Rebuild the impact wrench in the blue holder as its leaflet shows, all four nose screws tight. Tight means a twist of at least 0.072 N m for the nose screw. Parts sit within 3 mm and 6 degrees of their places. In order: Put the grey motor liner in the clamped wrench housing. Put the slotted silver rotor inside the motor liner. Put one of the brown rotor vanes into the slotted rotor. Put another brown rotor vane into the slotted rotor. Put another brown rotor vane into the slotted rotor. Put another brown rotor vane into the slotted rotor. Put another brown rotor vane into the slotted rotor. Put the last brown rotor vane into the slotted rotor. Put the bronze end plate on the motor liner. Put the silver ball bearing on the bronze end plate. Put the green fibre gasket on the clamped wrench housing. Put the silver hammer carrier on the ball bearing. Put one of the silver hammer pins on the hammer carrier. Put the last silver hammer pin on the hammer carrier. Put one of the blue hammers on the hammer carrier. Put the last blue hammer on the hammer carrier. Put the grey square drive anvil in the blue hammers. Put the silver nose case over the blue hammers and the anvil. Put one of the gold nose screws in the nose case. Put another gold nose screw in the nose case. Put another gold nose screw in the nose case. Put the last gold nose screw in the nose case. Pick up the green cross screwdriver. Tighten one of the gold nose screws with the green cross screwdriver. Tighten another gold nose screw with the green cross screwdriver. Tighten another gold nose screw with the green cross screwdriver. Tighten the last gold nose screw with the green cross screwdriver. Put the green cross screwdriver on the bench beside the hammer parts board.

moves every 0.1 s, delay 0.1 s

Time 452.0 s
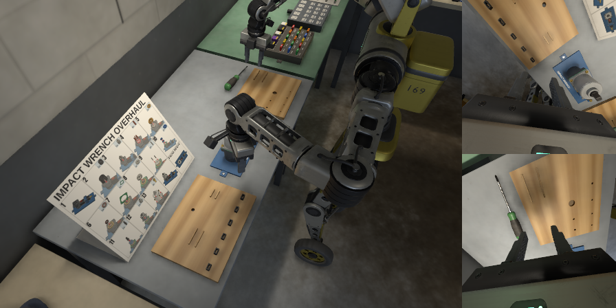C552 R523696521498600496587500451048e584612552 L505685384500600500473500596045e558632335

done
